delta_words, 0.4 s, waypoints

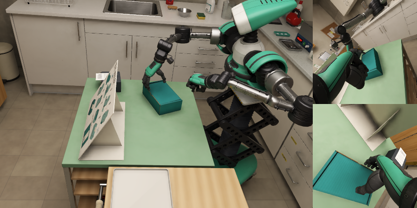R 69 768 1202, 32 94 12, -88 34 -34, 80, tips 15 -1 124, 21 94 125, 4 94 125, -12 95 121, -27 94 107. L 250 708 1078, -20 95 24, 58 32 -75, 0, tips 21 -45 81, 17 -48 124, 6 -43 74, -10 -40 66, -22 -39 59. Base. Camera 1683, 5 60 80, 100 -9 0

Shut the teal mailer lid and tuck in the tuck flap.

R left 2 down 34 near 1 ccw 2 tipright 1 open 1t500500500i500500500m500500500r500500500l499502499 Lt500500500i500499501m500500500l500500500 B500500500
